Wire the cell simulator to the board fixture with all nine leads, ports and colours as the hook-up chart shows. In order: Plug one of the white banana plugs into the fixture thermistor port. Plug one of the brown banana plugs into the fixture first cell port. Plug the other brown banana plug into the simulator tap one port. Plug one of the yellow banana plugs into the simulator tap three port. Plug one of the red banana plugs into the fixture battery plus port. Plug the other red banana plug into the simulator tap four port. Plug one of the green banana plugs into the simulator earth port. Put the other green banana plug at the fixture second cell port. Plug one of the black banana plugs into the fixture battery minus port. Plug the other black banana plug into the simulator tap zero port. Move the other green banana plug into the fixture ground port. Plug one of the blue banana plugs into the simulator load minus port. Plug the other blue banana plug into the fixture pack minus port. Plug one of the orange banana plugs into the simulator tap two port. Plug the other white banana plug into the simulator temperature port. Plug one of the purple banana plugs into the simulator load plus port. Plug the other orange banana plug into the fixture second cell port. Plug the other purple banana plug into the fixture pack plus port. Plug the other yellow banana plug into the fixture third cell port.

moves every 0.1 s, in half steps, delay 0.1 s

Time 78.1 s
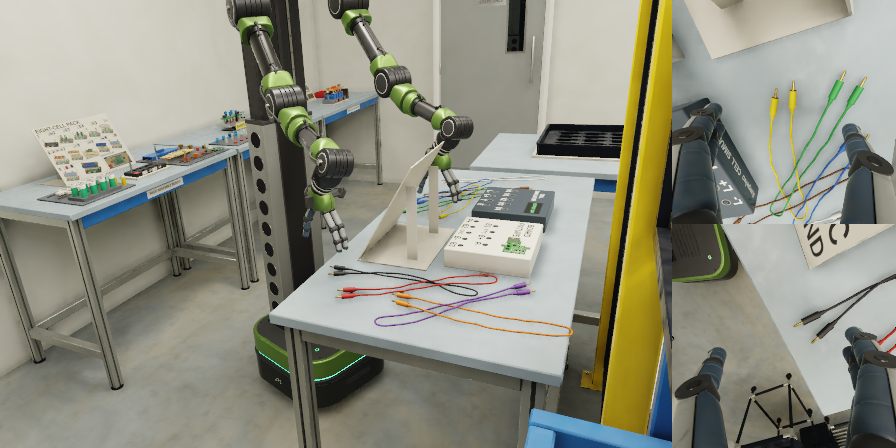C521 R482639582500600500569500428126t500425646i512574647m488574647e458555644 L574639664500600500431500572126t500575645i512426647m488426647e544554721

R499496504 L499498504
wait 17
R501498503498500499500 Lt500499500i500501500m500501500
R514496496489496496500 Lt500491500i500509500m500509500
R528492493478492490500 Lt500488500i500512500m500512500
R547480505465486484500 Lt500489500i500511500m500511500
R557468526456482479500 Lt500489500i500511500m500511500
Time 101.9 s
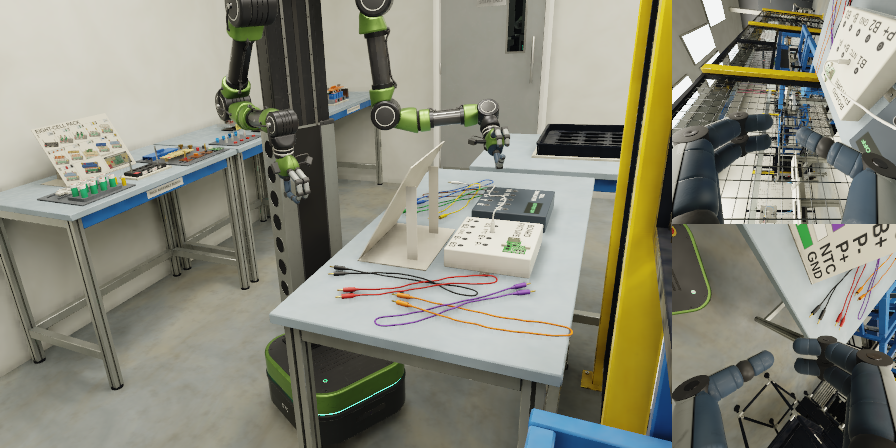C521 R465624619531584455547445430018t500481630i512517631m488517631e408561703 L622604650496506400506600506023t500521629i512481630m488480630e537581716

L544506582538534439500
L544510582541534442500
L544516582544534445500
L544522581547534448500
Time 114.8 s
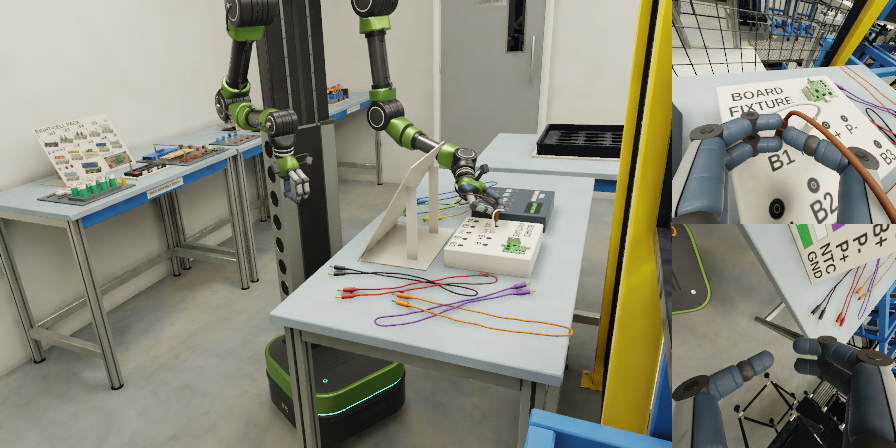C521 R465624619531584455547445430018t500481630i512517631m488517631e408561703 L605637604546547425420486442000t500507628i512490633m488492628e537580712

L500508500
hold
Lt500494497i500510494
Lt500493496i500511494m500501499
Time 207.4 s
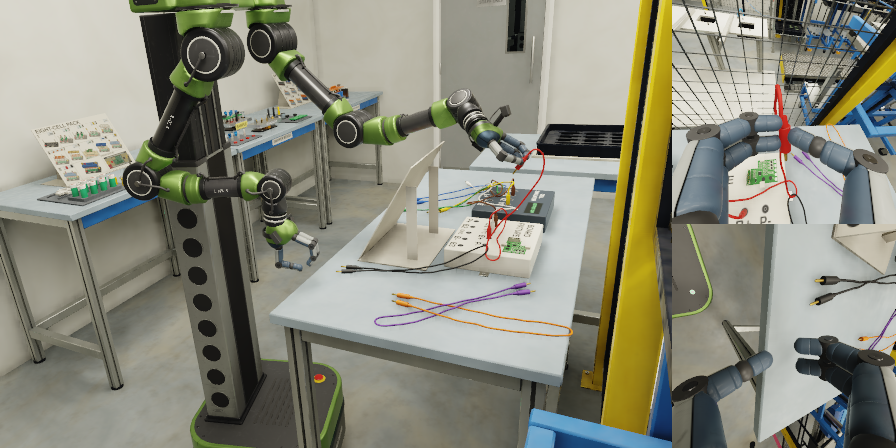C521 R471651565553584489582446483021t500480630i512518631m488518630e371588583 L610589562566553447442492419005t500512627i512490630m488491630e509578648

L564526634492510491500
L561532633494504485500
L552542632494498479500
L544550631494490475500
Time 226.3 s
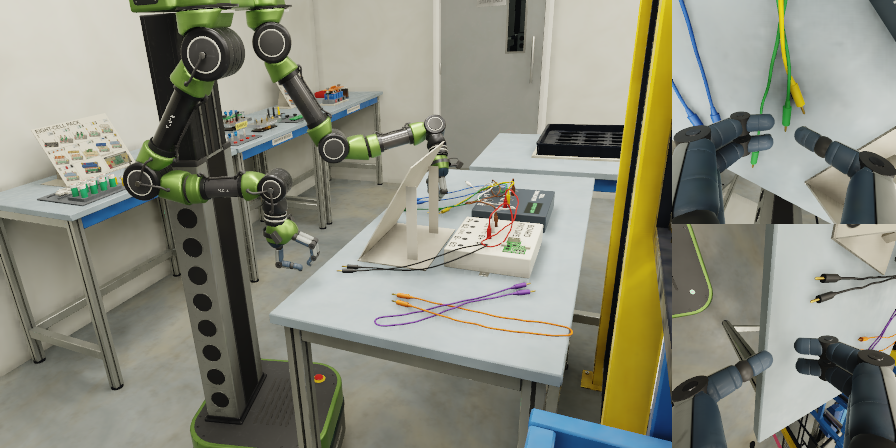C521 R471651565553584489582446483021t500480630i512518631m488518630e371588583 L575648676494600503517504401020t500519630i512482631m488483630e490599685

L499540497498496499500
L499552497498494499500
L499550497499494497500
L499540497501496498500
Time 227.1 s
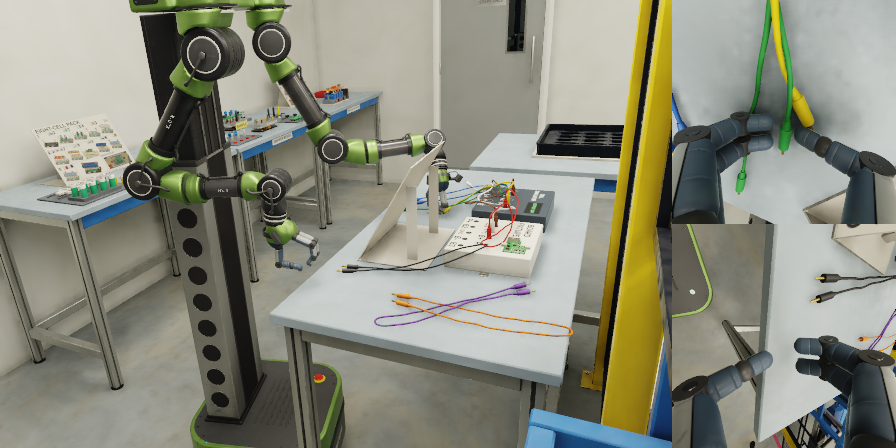C521 R471651565553584489582446483021t500480630i512518631m488518630e371588583 L575660676494600502520503402019t500518629i512482631m488483630e489599685

L497510501
hold
hold
L497492503t500502502
L497476503
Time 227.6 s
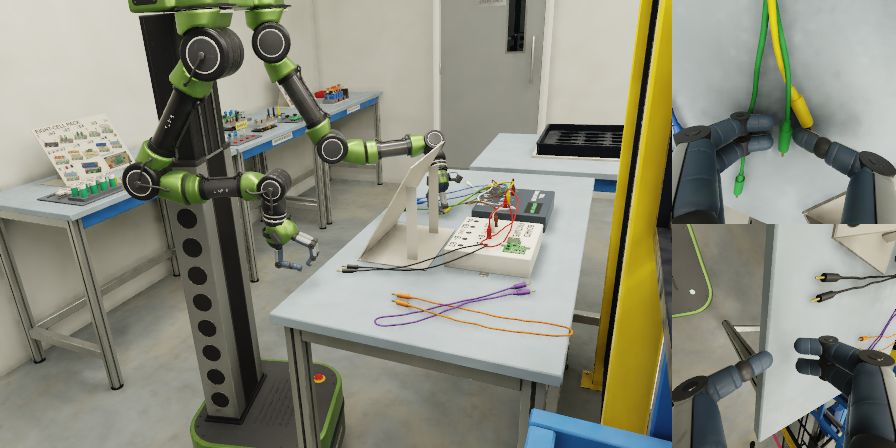C521 R471651565553584489582446483021t500480630i512518631m488518630e371588583 L575660675495600502520503402018t500517628i512482631m488483630e489599685

L499460502t500502502
L500448500
L498442499t500500499
L496444499t500499499
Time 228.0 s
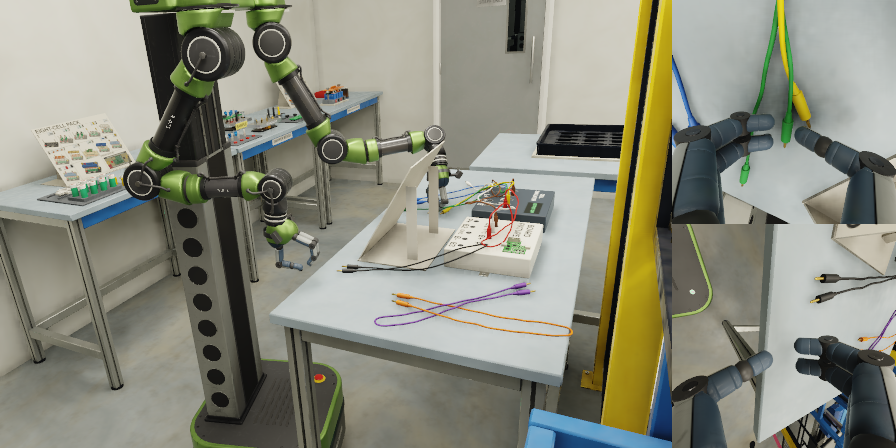C521 R471651565553584489582446483021t500480630i512518631m488518630e371588583 L575655676494600502520503402020t500519630i512482631m488483630e488599685

L498460499
hold
hold
hold
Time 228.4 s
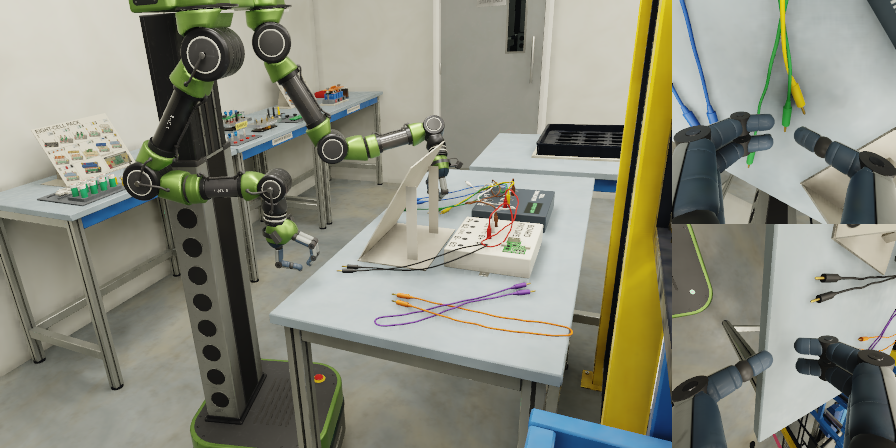C521 R471651565553584489582446483021t500480630i512518631m488518630e371588583 L575648676495600502520503402019t500518629i512482631m488483630e489599685

hold
L496520499
L497540497
L497552497500498500500
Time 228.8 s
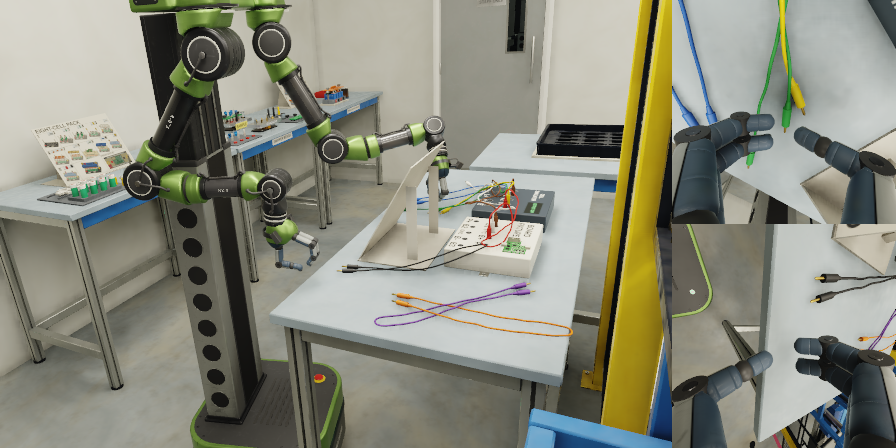C521 R471651565553584489582446483021t500480630i512518631m488518630e371588583 L575650676494600502520503402019t500518629i512482631m488483630e489599685

L499550496500498500500
L499540497
L498532499
L498524499
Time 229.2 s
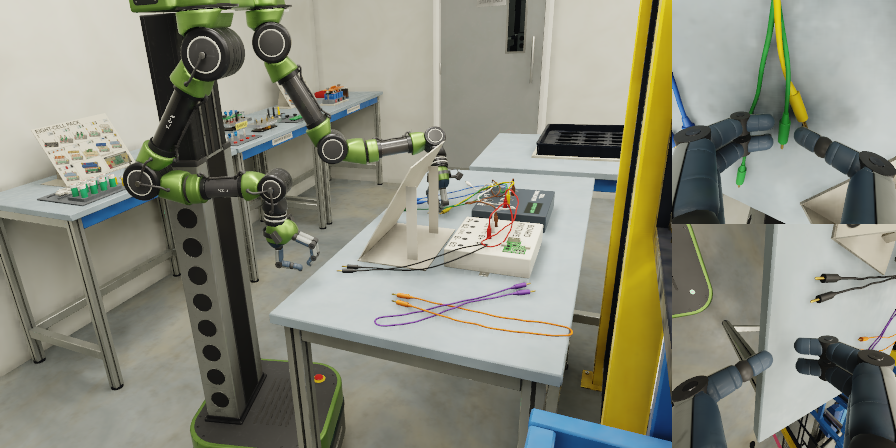C521 R471651565553584489582446483021t500480630i512518631m488518630e371588583 L575658675494600502521503402019t500518629i512482631m488483630e489599685

L498520499
L498512499
hold
Lt500502502
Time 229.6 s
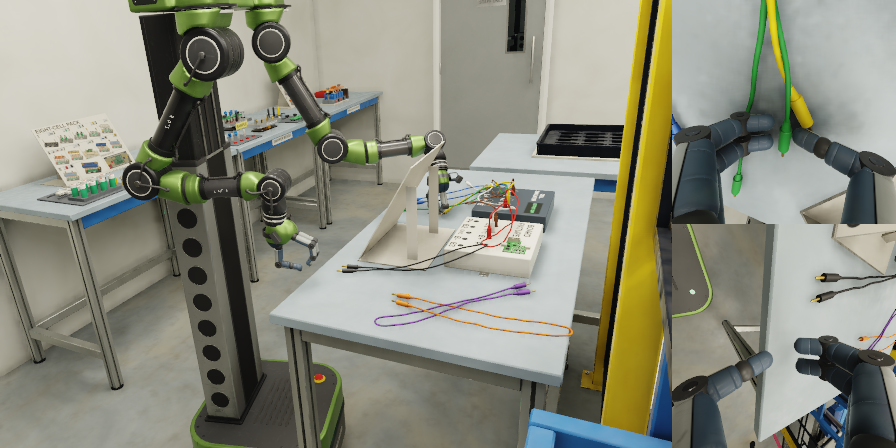C521 R471651565553584489582446483021t500480630i512518631m488518630e371588583 L575661675494600502521503402017t500517628i512482630m488483630e489599685

Lt500503503
hold
L497504501
L497492501t500504504
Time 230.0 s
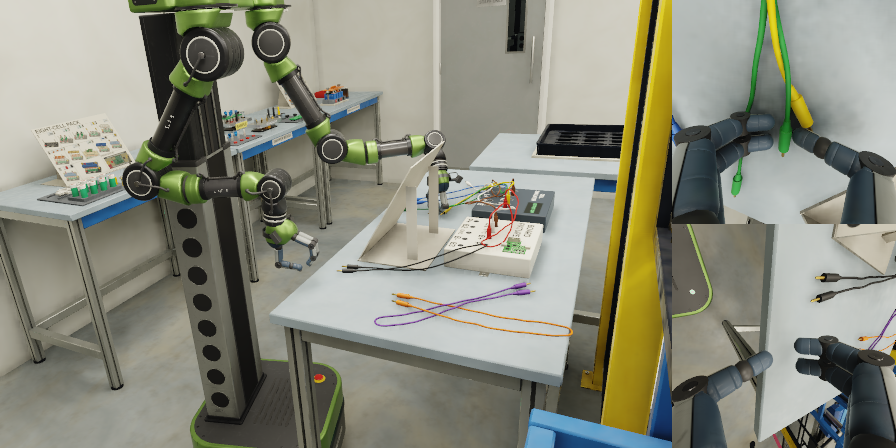C521 R471651565553584489582446483021t500480630i512518631m488518630e371588583 L575660675495600502521503402017t500517628i512483630m488483630e489599685

L497476501
L497460501
L500448500t500501500
L498444499t500499498
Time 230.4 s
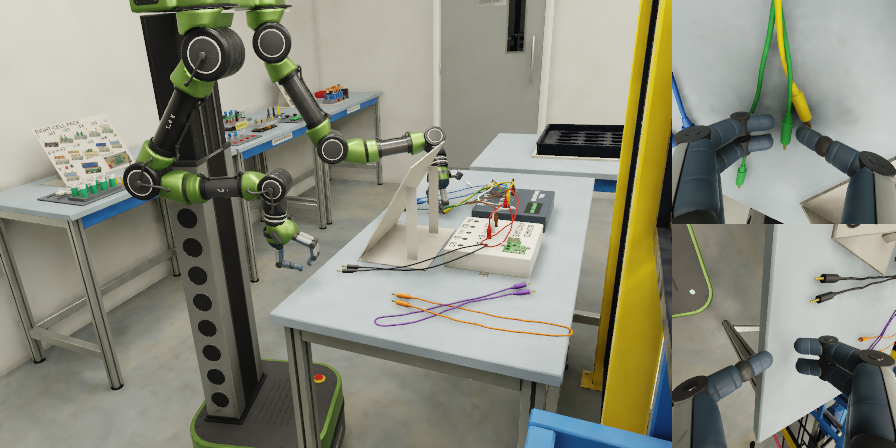C521 R471651565553584489582446483021t500480630i512518631m488518630e371588583 L575656675494600502521503402021t500521631i512483630m488483630e488599685

L498446499t500498498
L497460501
hold
hold
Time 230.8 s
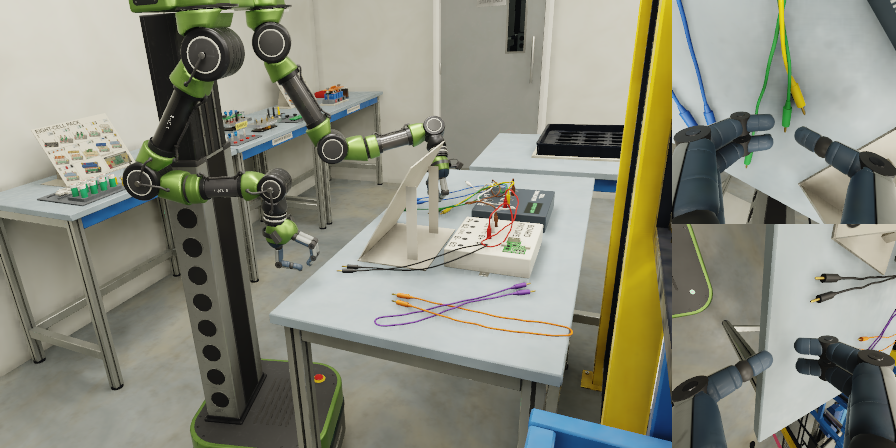C521 R471651565553584489582446483021t500480630i512518631m488518630e371588583 L575648675494600502521503402019t500519630i512483630m488483630e489599685

L498498499
hold
L498502499
L498520499
L498542499498498499500
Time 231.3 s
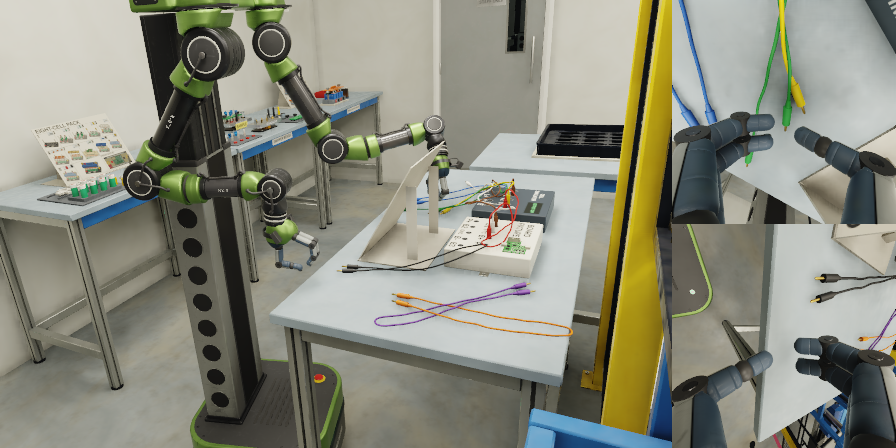C521 R471651565553584489582446483021t500480630i512518631m488518630e371588583 L575648675494600502521503402019t500519630i512483630m488483630e489599685

L499552497
L497550497498498499500
L498538499
L498530499
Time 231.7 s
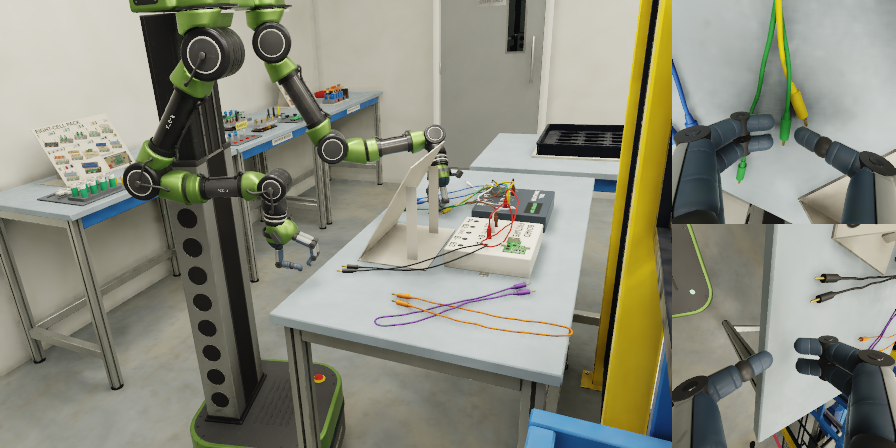C521 R471651565553584489582446483021t500480630i512518631m488518630e371588583 L575657675494600501522502402019t500519630i512483630m488483630e489599685

L498524499
L498520499
L498512499
L497510501
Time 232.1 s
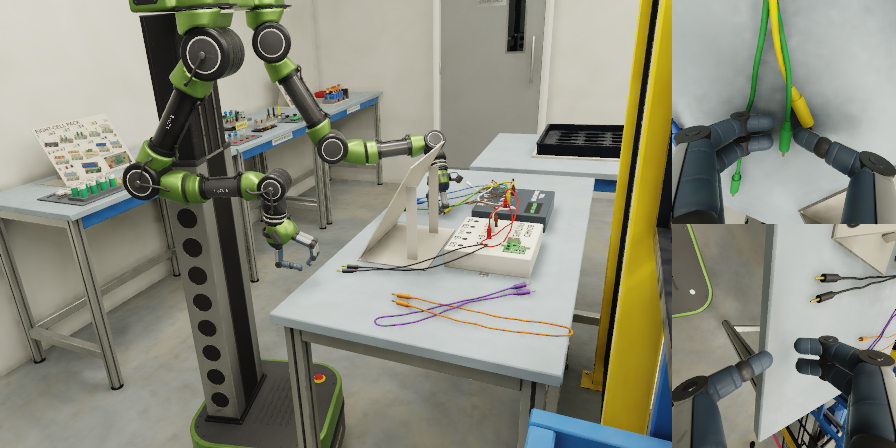C521 R471651565553584489582446483021t500480630i512518631m488518630e371588583 L575660674495600501522502402018t500517628i512483630m488483630e489599685

hold
Lt500502502
Lt500502503
Lt500499502i500504500m500504500
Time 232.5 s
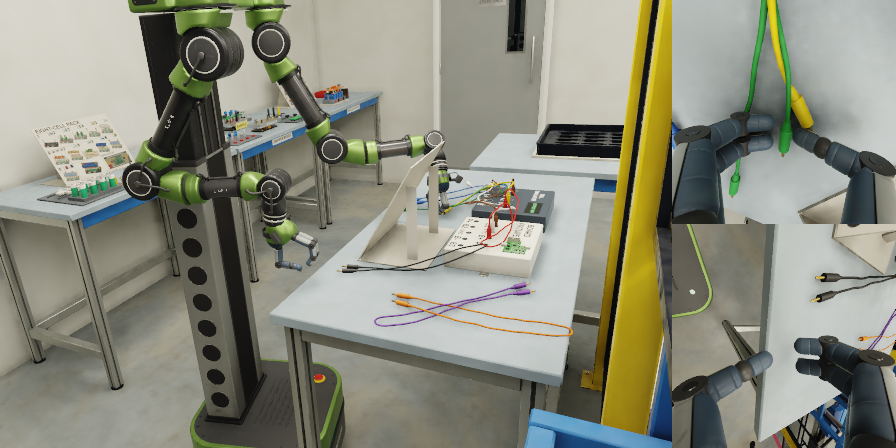C521 R471651565553584489582446483021t500480630i512518631m488518630e371588583 L575661674495600501522502402018t500517628i512483630m488483630e489599685

Lt500497502i500505500m500505500
Lm500505500
Lt500497501i500505500m500505500
Lt500497501i500505500m500505500
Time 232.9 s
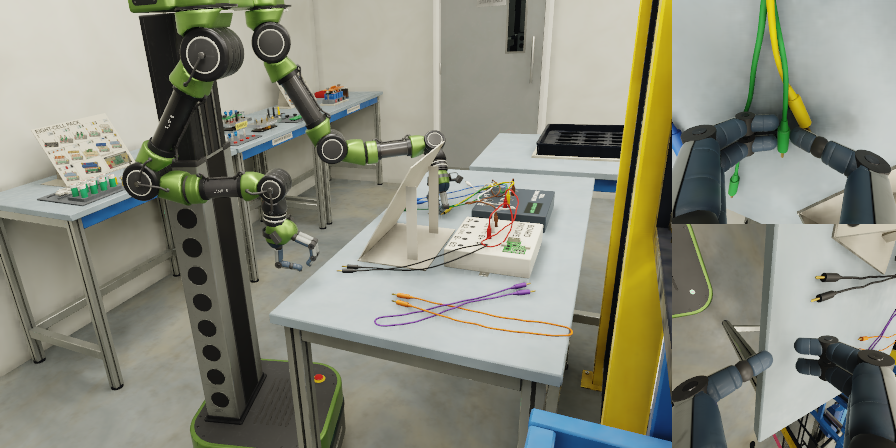C521 R471651565553584489582446483021t500480630i512518631m488518630e371588583 L576661674495600501522502402010t500514628i512487630m488487631e489599685

Lt500502502m500500499
Lt500499500i500501499m500502498
Lt500496498i500503498m500504497
Lt500493496i500504497m500507497
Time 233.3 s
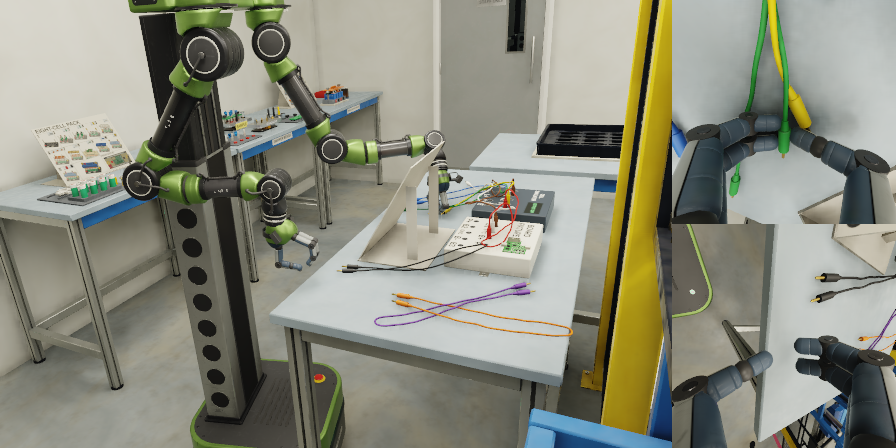C521 R471651565553584489582446483021t500480630i512518631m488518630e371588583 L576661674495600501522502402008t500514628i512489630m488488630e489599685

Lm500506497
hold
hold
hold
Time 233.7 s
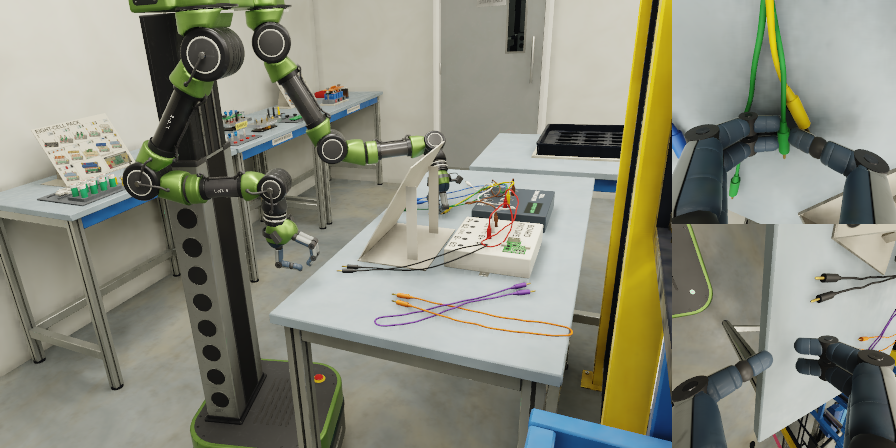C521 R471651565553584489582446483021t500480630i512518631m488518630e371588583 L575661675495600501522502403006t500512626i512489629m488489630e489599685

hold
L496484501499502497500
L496460499497504490500
L497428495495510477500
L497408490493516464500t500497500i500503499m500504499
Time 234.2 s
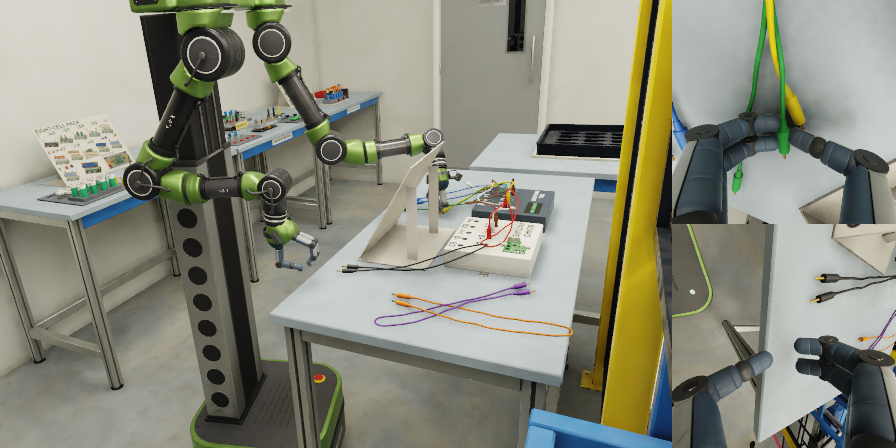C521 R471651565553584489582446483021t500480630i512518631m488518630e371588583 L576657674498600500521500402006t500512627i512489629m488489630e487600685

L493400483489522452500
L496402475486526447500t500496498i500504498m500505497
L502408469484528442500t500494497
L510414465485530440500i500505497
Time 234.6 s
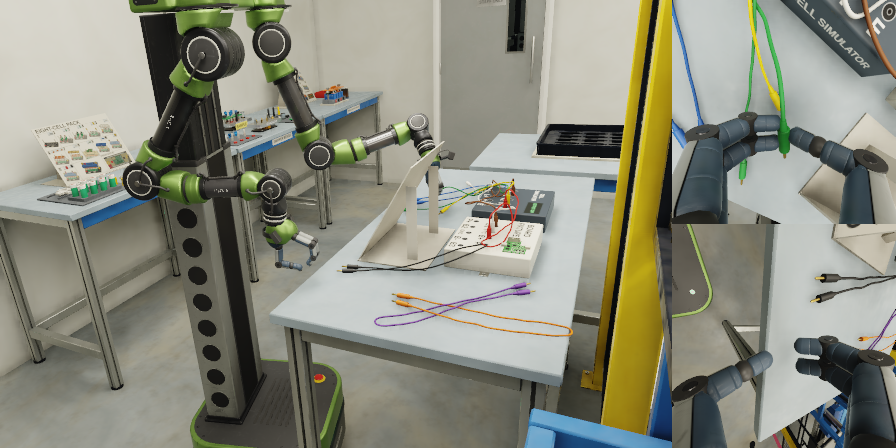C521 R471651565553584489582446483021t500480630i512518631m488518630e371588583 L576641671525596492507490401006t500512628i512489630m488489630e477603684

L517420463483530439500t500494497i500506497m500506497
L524426462481530437500t500494497
L533434458481530437500
L541444455482530435500
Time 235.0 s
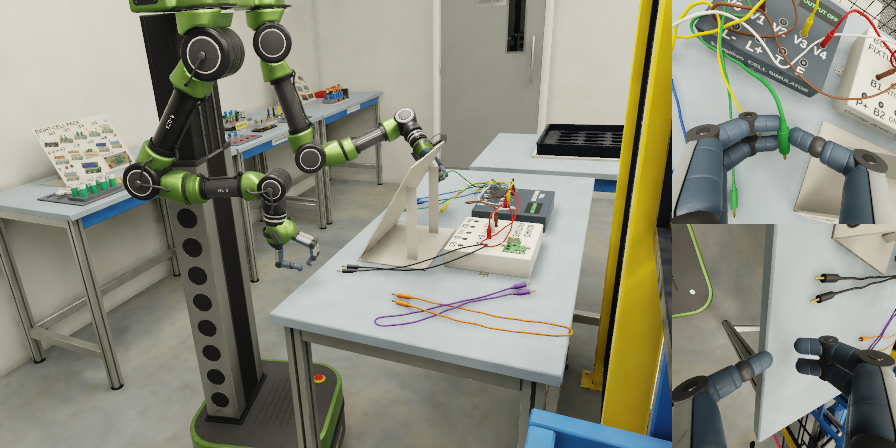C521 R471651565553584489582446483021t500480630i512518631m488518630e371588583 L580627664555580476484482403006t500512627i512489630m488489630e469606684

L551452454482528435500
L560464453484526435500
L574478456488524437500
L584494457491522438500
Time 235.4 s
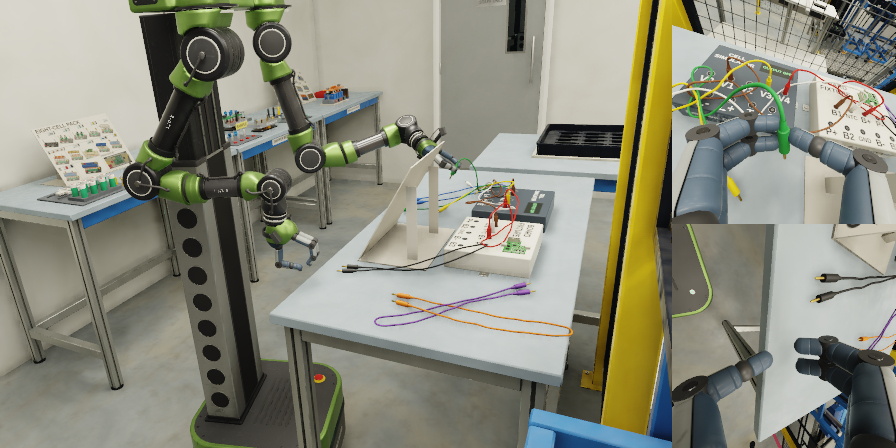C521 R471651565553584489582446483021t500480630i512518631m488518630e371588583 L590618656575551458461484409006t500512627i512489630m488489630e469606684

L595518463496520444500
L596540467500518449500
L577562478503516459500
L551574486507512468500
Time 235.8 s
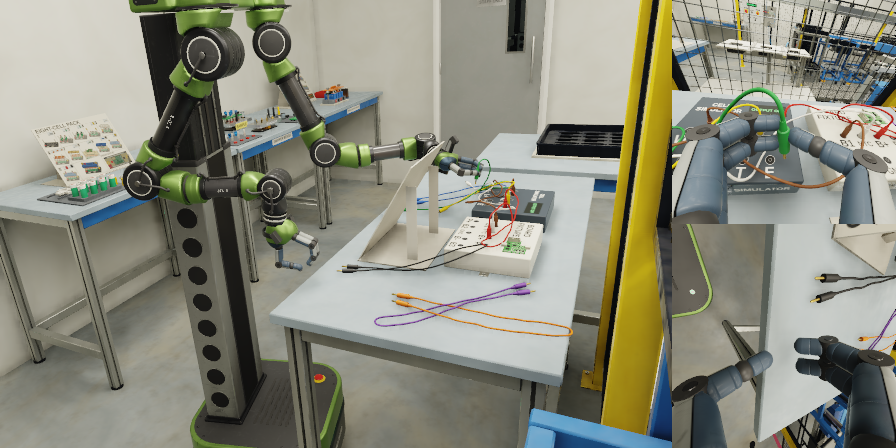C521 R471651565553584489582446483021t500480630i512518631m488518630e371588583 L607622649582524448447497415006t500512627i512489630m488489630e482602685

L523572495506508481500
L504558499
L497534501
L497514501502500501500t500495498i500505498m500505498
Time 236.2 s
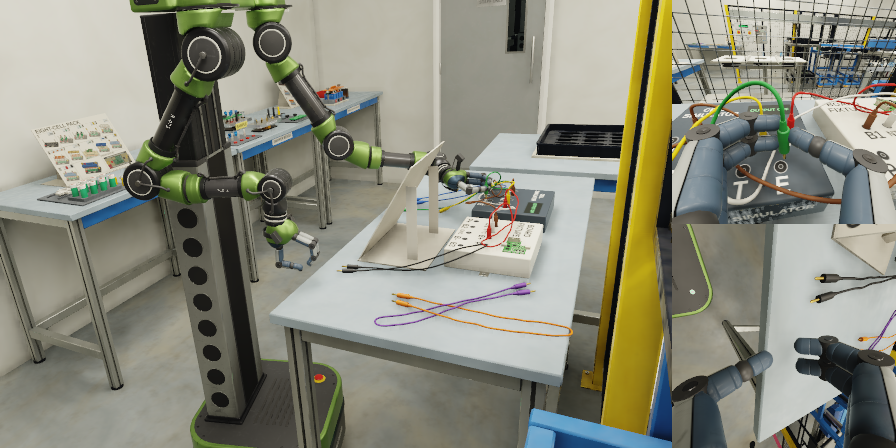C521 R471651565553584489582446483021t500480630i512518631m488518630e371588583 L611633648582516445443506418006t500512627i512489630m488489630e494597686

Lt500496499i500504498m500504499
hold
Lt500496498m500504498
hold
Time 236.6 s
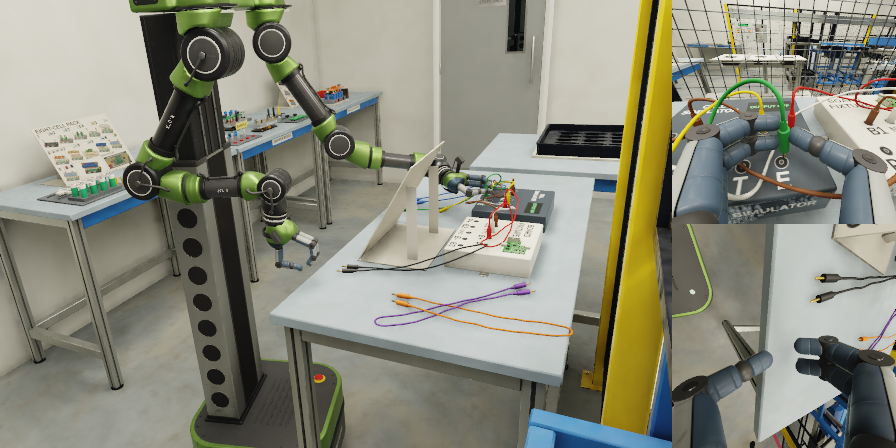C521 R471651565553584489582446483021t500480630i512518631m488518630e371588583 L611634648582516445443506418006t500512628i512489630m488489631e494596686

L497504501501500492500
L497510501501502484500
L497514501501502484500
L497512501
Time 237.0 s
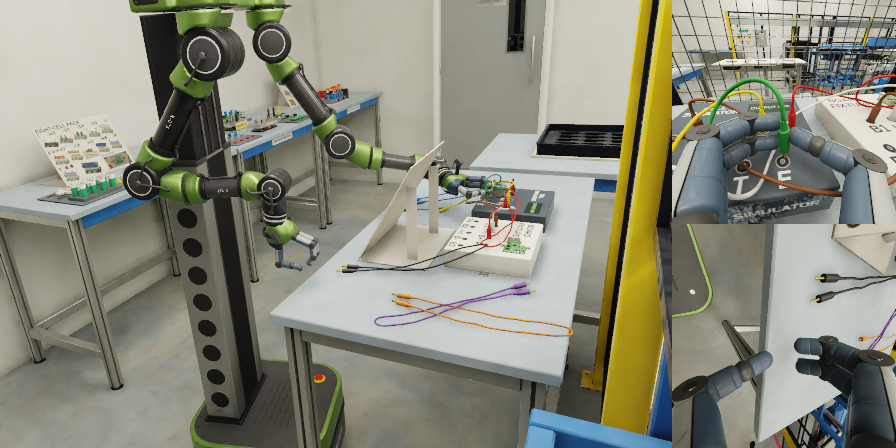C521 R471651565553584489582446483021t500480630i512518631m488518630e371588583 L611635649582512444443510418006t500512628i512489630m488489631e495596686

L497512501501500496500
L497510501
hold
L498502499
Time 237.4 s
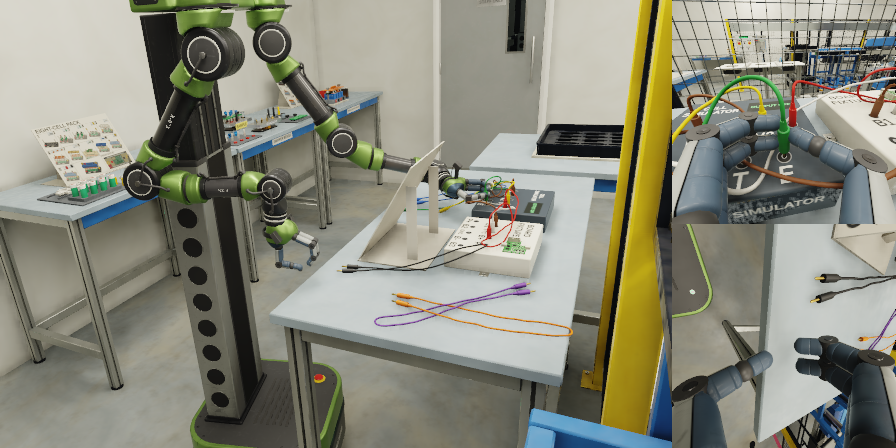C521 R471651565553584489582446483021t500480630i512518631m488518630e371588583 L611638649582510444443512418006t500512628i512489630m488489631e497595686

hold
hold
hold
L500500500500500506500t500493496i500506497m500507497
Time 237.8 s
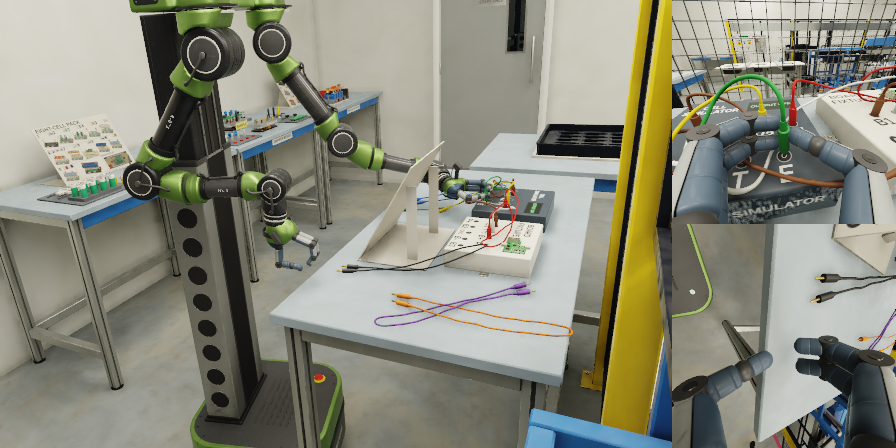C521 R471651565553584489582446483021t500480630i512518631m488518630e371588583 L611638649582510444443512418006t500512628i512489630m488489631e497595686

L501504498502500511500t500491494i500507496m500508496
L501506498502500511500t500490494i500508496m500509495
L498510499
L498516499i500509496
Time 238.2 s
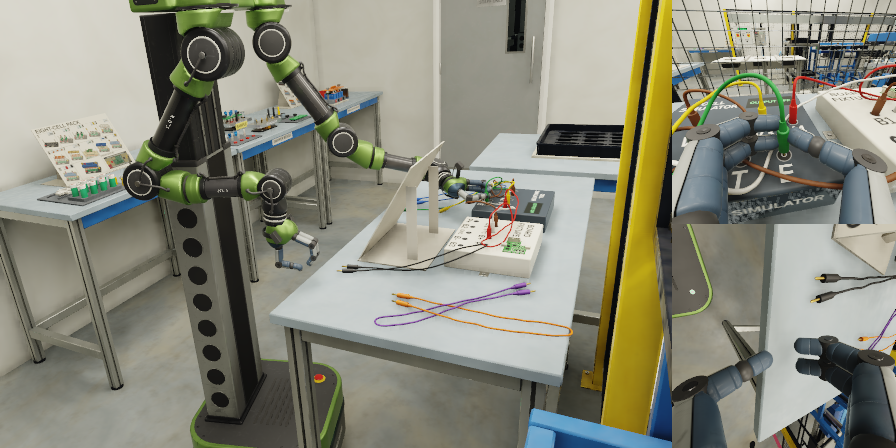C521 R471651565553584489582446483021t500480630i512518631m488518630e371588583 L612639649582515444443510419005t500511627i512489630m488489631e497594686

L498520499t500489494i500510495m500511494
L498526499t500488492i500511494m500512493
L497524501t500487492i500512494m500513493
L496524501
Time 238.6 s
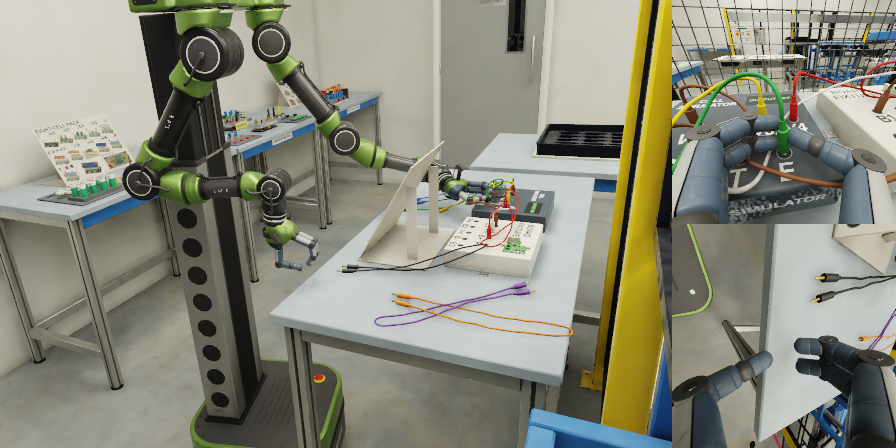C521 R471651565553584489582446483021t500480630i512518631m488518630e371588583 L612640648582515444443510419004t500511627i512489630m488489630e499593686

hold
L494522500
hold
hold
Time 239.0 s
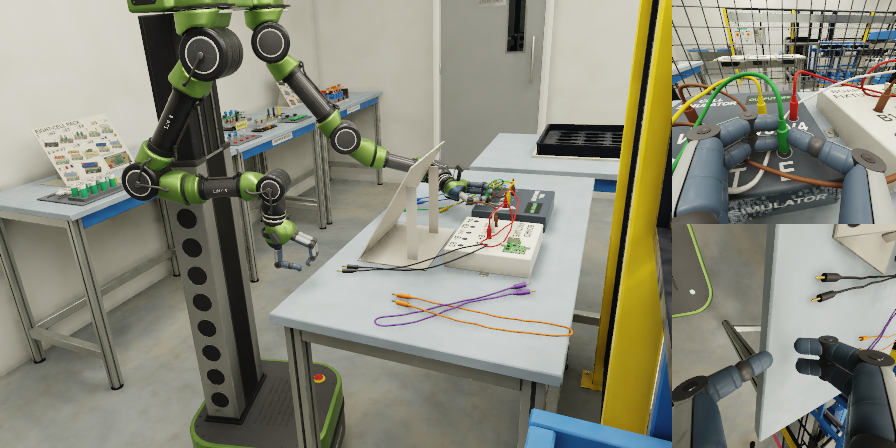C521 R470651565553584489582446483021t500480630i512518631m488518630e371588583 L612641648582515444443510419004t500511627i512489631m488489631e500592686

L493524502
L493526502
hold
hold
hold
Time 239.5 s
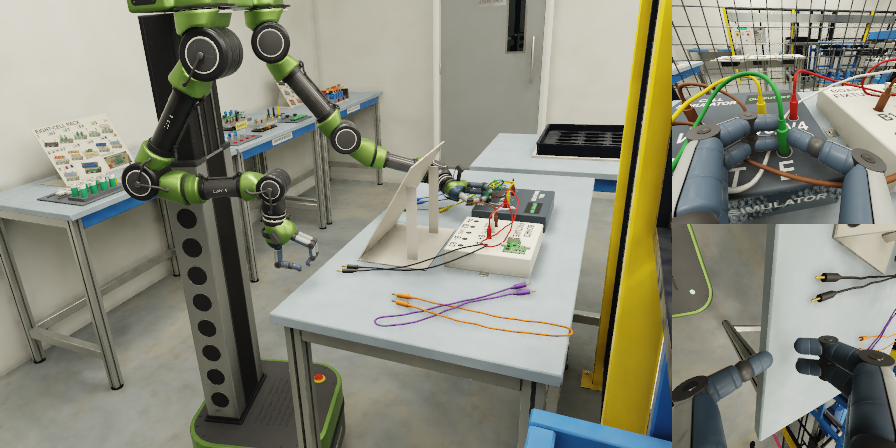C521 R470651565553584489582445483021t500480630i512518631m488518630e371588583 L612641648582515444443510419004t500511627i512489631m488489631e501592687

L495514503
L493502502
L493498502
L495496503
L495496503
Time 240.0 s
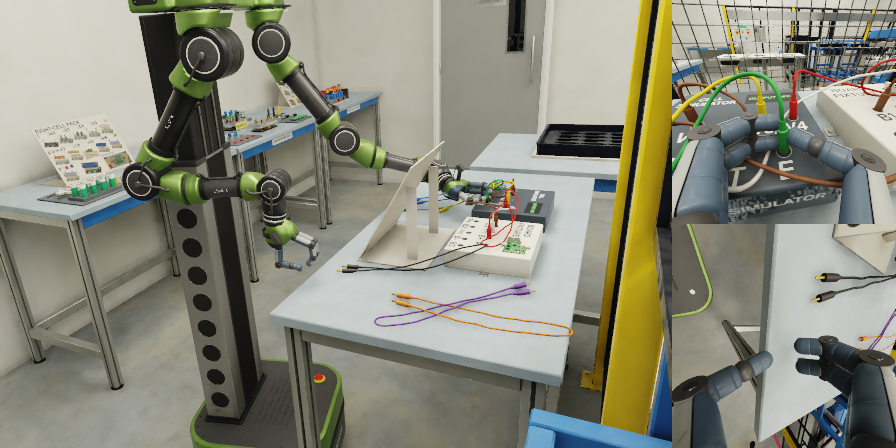C521 R471651565553584489582446483021t500480630i512518631m488518630e371588583 L612641648582516444443510419004t500511627i512490631m488489631e499593686

hold
hold
hold
hold
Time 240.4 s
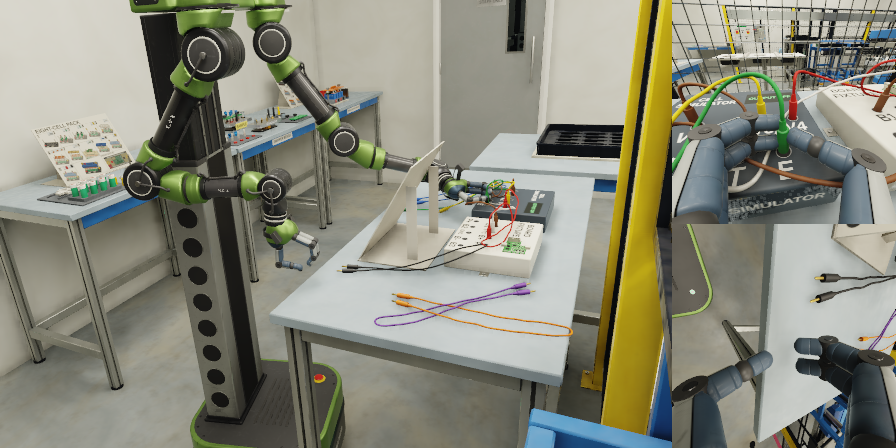C521 R471651565553584489582446483021t500480630i512518631m488518630e371588583 L612641648582516444443509419004t500511627i512490631m488489631e498594686

L497498501500500500500t500489493i500510493m500512493
L498498499t500496497i500504496m500505496
L496496501495498503500t500504502i500497499m500497499
L495494503491498501500t500507503i500494500m500495500
L495494503491498501500t500507503i500494500m500495500
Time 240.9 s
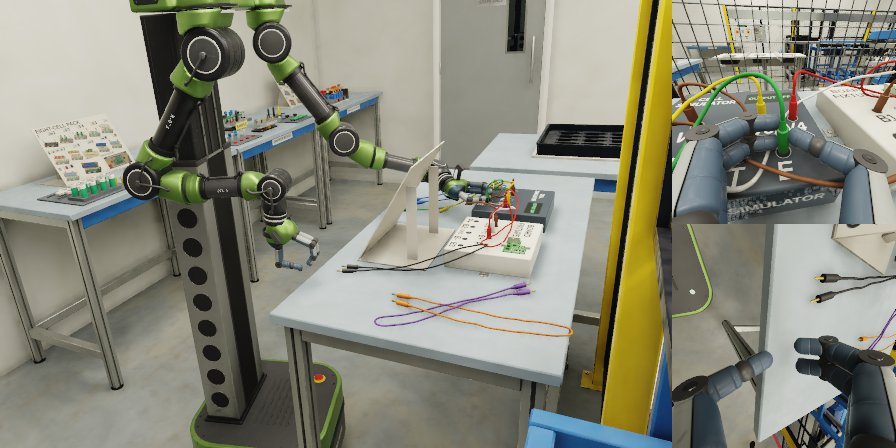C521 R471651565553584489582446483021t500480630i512518631m488518630e371588583 L612640648582516445443508418008t500513628i512488630m488487631e498594686

Lm500496500
Lt500501500i500498500m500498500
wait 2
Lt500495500i500505500m500505500
hold
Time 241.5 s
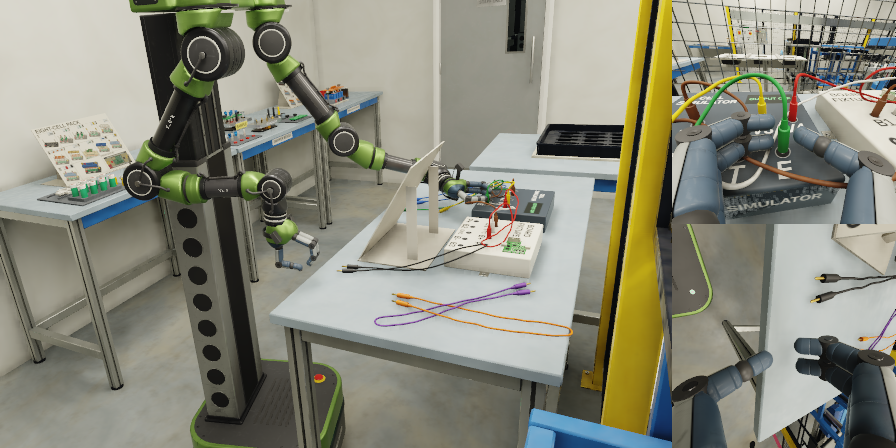C521 R471651565553584489582446483021t500480630i512518631m488518630e371588583 L612640649582514445443505418018t500518630i512483631m488483631e498594686

Lt500495500i500505500m500505500
Lt500495500i500505500m500505500
Lt500499500i500505500m500503500
Lt500499499i500500499m500501499
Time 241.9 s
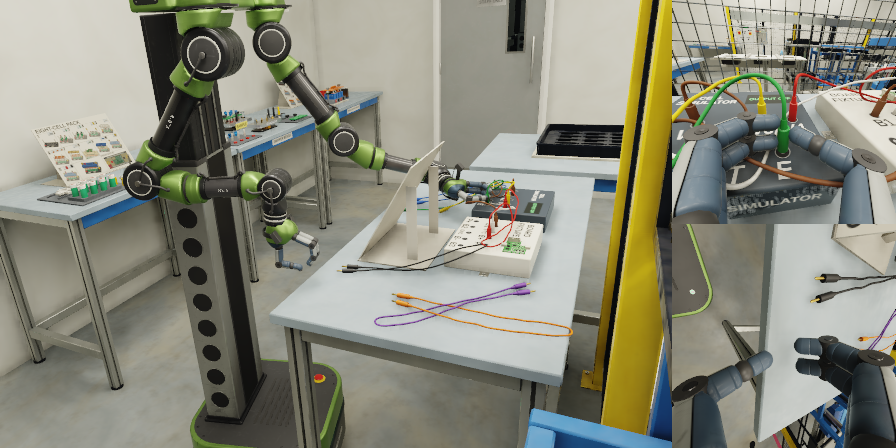C521 R471651565553584489582446483021t500480630i512518631m488518630e371588583 L612640649582514445443505418008t500513630i512488631m488488631e498594686

Lt500496497i500502498m500503498
Lt500491495i500505497m500506497
Lt500489494i500508497m500508496
hold
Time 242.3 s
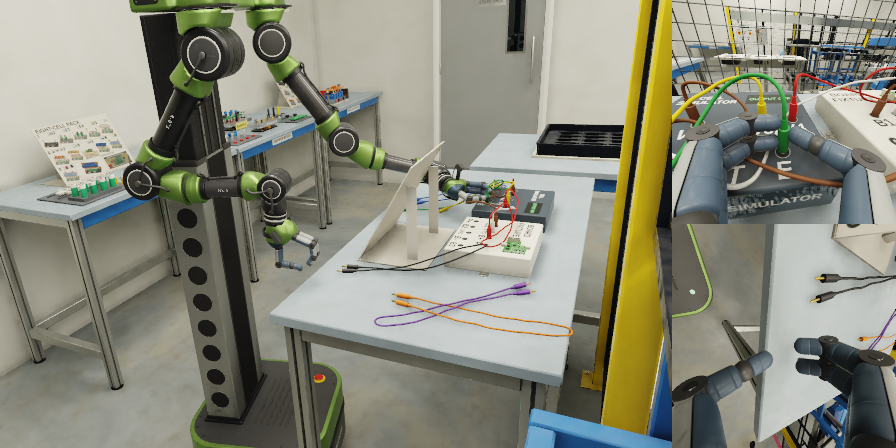C521 R471651565553584489582446483021t500480630i512518631m488518630e371588583 L612640649582514445443505418006t500512629i512489630m488488631e498594686

hold
Li500507496
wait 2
L497500501499500497500t500487491i500510494m500511494
L497502501497500495500t500483487i500514492m500515492
L496506501497500495500m500515491
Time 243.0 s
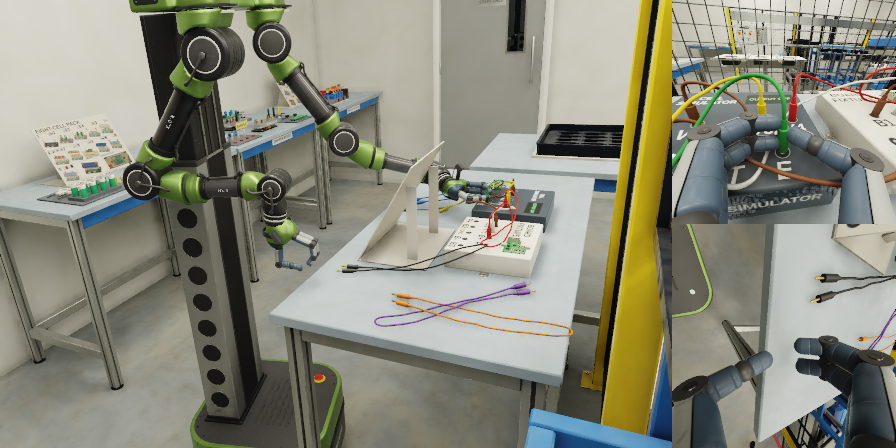C521 R471651565553584489582446483021t500480630i512518631m488518630e371588583 L612640649582514445443505418004t500511629i512490630m488489631e498594686

L496512501i500514492
L498522499
L498528499
L496528499
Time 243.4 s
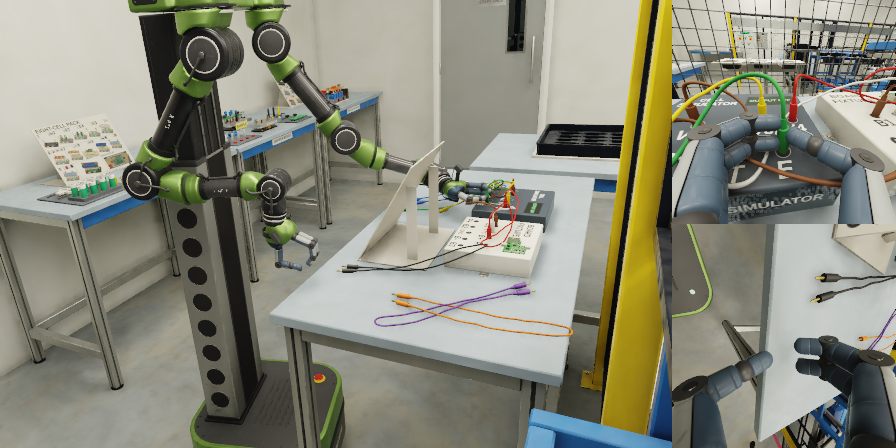C521 R471651565553584489582446483021t500480630i512518631m488518630e371588583 L612640649582511444444506418004t500510628i512490630m488489630e500593687

hold
hold
L496518501
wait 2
L496510501
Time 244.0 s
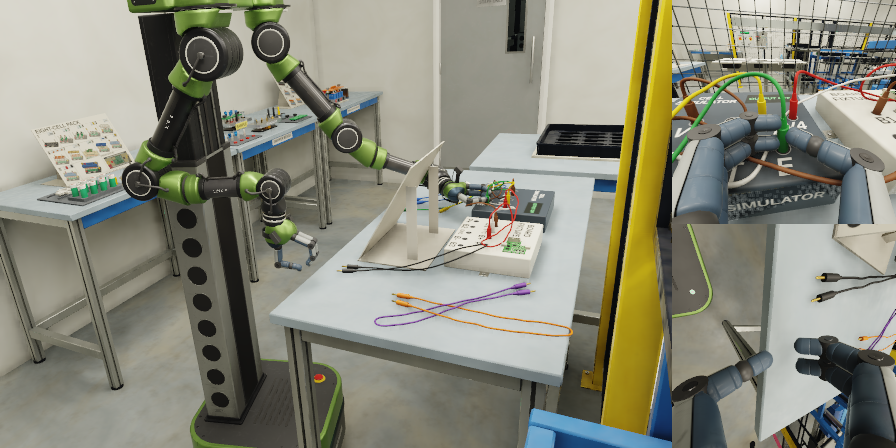C521 R470651565553584489582446483021t500480630i512518631m488518630e371588583 L612641649582511444444506418003t500510628i512490630m488489630e502591687

L496502501
L496498501
L496496501
L496496501
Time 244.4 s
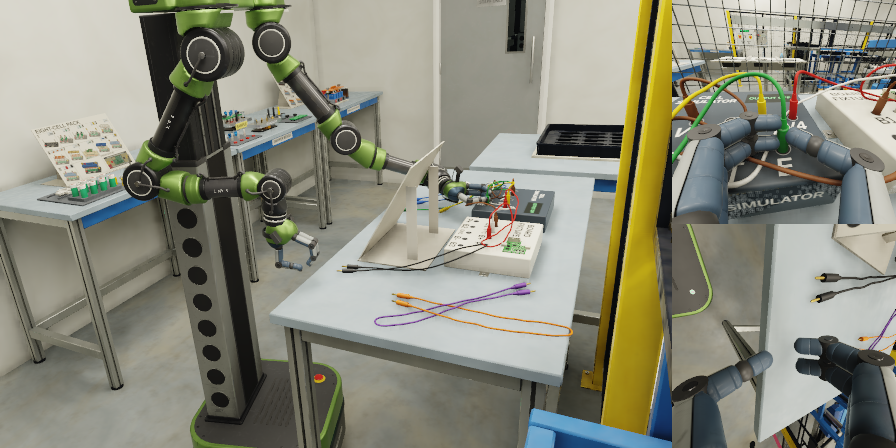C521 R471651565553584489582446483021t500480630i512518631m488518630e371588583 L612641649582512444444506418003t500510628i512490630m488489630e500593687

hold
hold
L497500501t500484489m500514492
L497502501t500490493i500509495m500509495
